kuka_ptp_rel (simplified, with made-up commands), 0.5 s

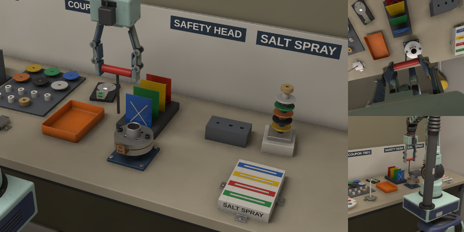R joints -7 5 -28 109 3 66 157, 407 -131 227, 1 0 -100, 2 -100 0, 78. Torso joints 346. Base. Camera -572 -648 775, 80 30 -52, 37 -93 3

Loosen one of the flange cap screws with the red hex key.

PTP_REL {A1 0.55, A2 1.38, A3 -0.22, A4 3.43, A5 0.73, A6 -5.03, A7 -0.42}
GRIP(68.1)
